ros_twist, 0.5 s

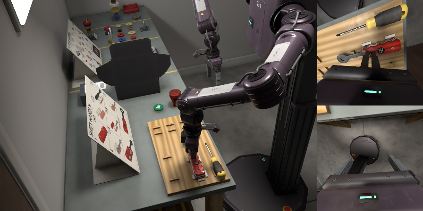R 253 -208 933, 0 17 -98, 17 -97 -17, 110. L 441 281 915, 0 0 -100, 26 96 0, 8. Base. Camera 553 1126 1851, 0 -79 -62, -99 8 -10

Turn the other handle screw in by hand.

right_twist: {linear: {x: 0.000, y: 0.000, z: 0.000}, angular: {x: 0.00, y: 0.00, z: 0.00}}
right_gripper: {position: 0.110}
left_twist: {linear: {x: 0.000, y: 0.000, z: 0.000}, angular: {x: 0.00, y: -0.01, z: -2.15}}
left_gripper: {position: 0.000}
cmd_vel: {linear: {x: 0.000, y: 0.000}, angular: {z: 0.000}}
